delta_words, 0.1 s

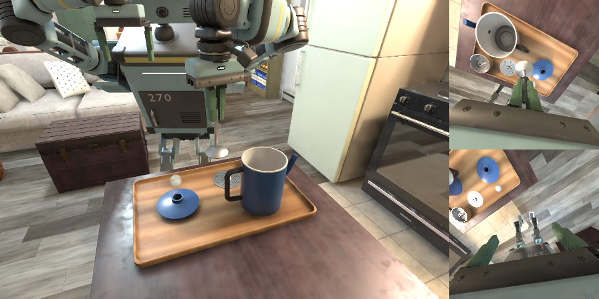R -263 111 680, 0 100 0, -100 0 1, 110. L -20 204 485, -1 100 0, -86 -1 -51, 9. Base. Camera 1358, 0 52 85, 100 0 0

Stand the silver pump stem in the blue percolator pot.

R right 0 L right 52 up 15 near 6 ccw 7 close 9 B500500500
